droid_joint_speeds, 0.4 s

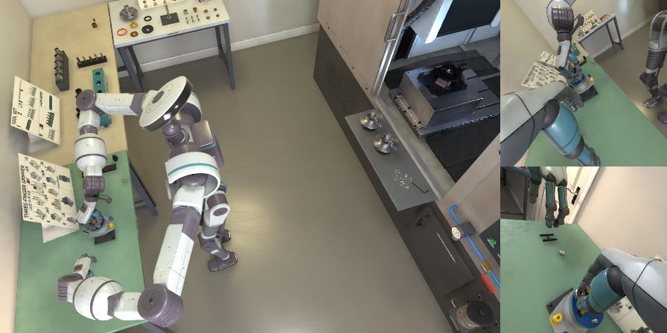R joints 85 35 -99 122 40 -64 69, 537 58 156, -1 1 -100, 86 51 0, 8, tips 17 37 154, 25 76 155, 9 55 87. L joints 110 70 -121 106 126 -51 -70, 543 328 194, 1 0 -100, -7 100 0, 108, tips 22 6 153, 30 -122 155, 6 -122 155. Torso joints 569. Base. Camera -76 993 1805, -11 -52 -84, -96 28 -5

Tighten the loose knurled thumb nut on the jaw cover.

[0.00, 0.00, 0.00, 0.00, 0.00, 0.00, 0.00, 0.87, -0.015, -0.033, 0.002, 0.007, 0.032, 0.003, 0.000, 0.000, 0.000, 0.00, 0.00, 0.00, 0.00, 0.00, 0.00, 0.00, 0.10, 0.000, 0.000, 0.000, 0.000, 0.000, 0.000, 0.000, 0.000, 0.000, 0.000, 0.000, 0.000, 0.000]
